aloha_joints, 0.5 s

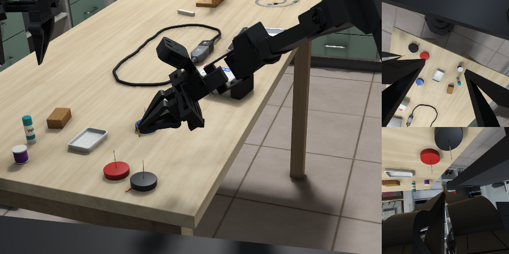R joints 40 34 88 72 58 -118, 366 1 917, -28 82 -50, -92 -38 -10, 2. L joints 49 4 83 3 93 49, 301 175 1068, -3 -3 -100, 0 100 -3, 66. Camera -465 -301 1393, 85 22 -48, 22 -97 -5
[0.859, 0.070, 1.446, 0.050, 1.622, 0.861, 1.00, 0.696, 0.594, 1.527, 1.261, 1.018, -2.052, 0.03]

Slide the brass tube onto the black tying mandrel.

[0.860, 0.070, 1.446, 0.050, 1.622, 0.861, 1.00, 0.686, 0.578, 1.714, 1.558, 0.943, -2.178, 0.00]
